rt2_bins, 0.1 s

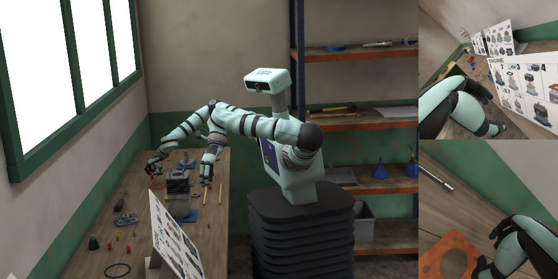R 549 -494 47, 0 0 -100, 81 -58 0, 21, tips 13 15 91, 14 63 91, 5 37 62. L 447 403 332, 8 2 -100, -49 -87 -6, 40, tips 13 -13 105, 18 -66 105, 4 -66 105. Base. Camera 711 1808 886, -19 -94 -28, -97 21 -7

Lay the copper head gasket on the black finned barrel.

0 132 130 120 128 128 128 187 128 128 128 128 128 128 128 128 128 128 128 128 128 128 128 128 128 128 128 128 128 128 128 128 128 128 128 128
